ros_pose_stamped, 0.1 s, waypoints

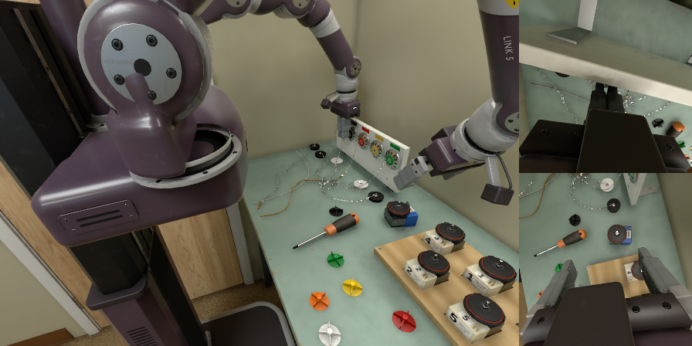R 493 -130 206, 3 55 -83, 100 -6 0, 94. L 552 275 127, 1 0 -100, 11 -99 0, 6. Base. Camera 92 -475 528, 16 83 -53, 96 -25 -11
right_pose: {position: {x: 0.4931, y: -0.1298, z: 0.2063}, orientation: {x: -0.698, y: -0.655, z: -0.209, w: 0.199}}
right_gripper: {position: 0.0940}
left_pose: {position: {x: 0.5519, y: 0.2745, z: 0.1269}, orientation: {x: -0.998, y: -0.055, z: -0.003, w: 0.001}}
left_gripper: {position: 0.0061}
base: {forward: 0.0000, left: 0.0000, turn_left: 0.000}

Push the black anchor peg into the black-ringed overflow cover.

right_pose: {position: {x: 0.4930, y: -0.1296, z: 0.2064}, orientation: {x: -0.701, y: -0.653, z: -0.208, w: 0.199}}
left_pose: {position: {x: 0.5638, y: 0.2742, z: 0.1282}, orientation: {x: -0.998, y: -0.055, z: -0.009, w: 0.001}}
left_gripper: {position: 0.0000}
base: {forward: 0.0006, left: 0.0002, turn_left: -0.001}
